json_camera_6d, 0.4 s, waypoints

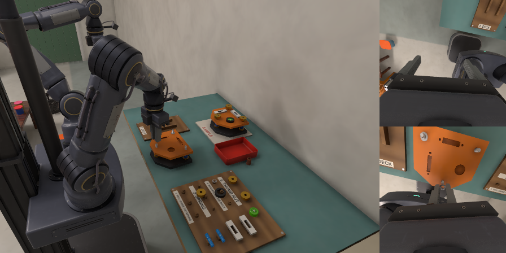R -129 42 980, -2 84 54, 69 40 -60, 15. L -405 -297 1164, -2 84 54, 49 48 -73, 110. Base. Camera 663, 2 -84 -54
{"right": {"position": [-0.129, 0.042, 0.980], "rotation": [0.723, -0.359, 0.590, 0.691, 0.402, -0.601], "gripper": 0.015}, "left": {"position": [-0.405, -0.297, 1.164], "rotation": [0.871, -0.253, 0.422, 0.491, 0.481, -0.726], "gripper": 0.110}, "base": [0.000, 0.000, 0.000]}

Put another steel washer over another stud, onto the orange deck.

{"right": {"position": [-0.129, 0.060, 0.991], "rotation": [0.723, -0.360, 0.590, 0.691, 0.403, -0.600], "gripper": 0.011}, "left": {"position": [-0.405, -0.296, 1.164], "rotation": [0.871, -0.253, 0.422, 0.491, 0.482, -0.726], "gripper": 0.110}, "base": [0.000, 0.000, 0.000]}
